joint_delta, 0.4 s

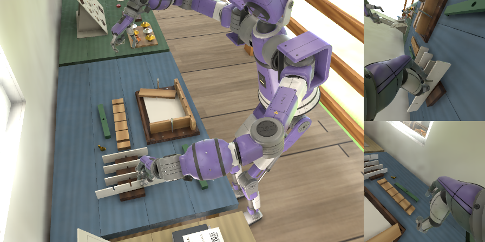R joints 112 71 -72 96 89 -69 19, 543 -322 252, -3 15 -99, 98 17 0, 41, tips 15 9 117, 15 85 118, 6 44 74, -10 40 66. L joints 98 44 -90 61 130 -48 -113, 645 219 45, 52 -6 -85, 13 99 0, 0, tips 15 -38 124, 24 -52 125, 6 -52 125, -11 -39 60. Torso joints 455. Base. Camera 749 875 946, -26 -68 -69, -93 37 0

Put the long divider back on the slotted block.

Rt499501500i501499500m500500500r500499499 L493499507493504497485500t502485495i499507498m500508496r500500500 B500500500
